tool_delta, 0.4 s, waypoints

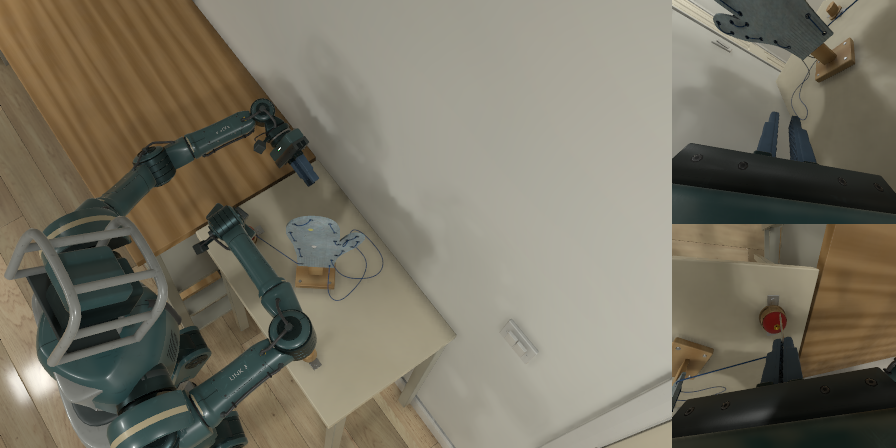R -195 1622 745, -1 93 38, -79 -24 57, 2. L -13 1616 879, 60 29 -75, -42 91 2, 15. Base. Camera 1754, 3 91 42, 100 -3 0

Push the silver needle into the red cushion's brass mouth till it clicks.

R477501507514490473498 B500500500
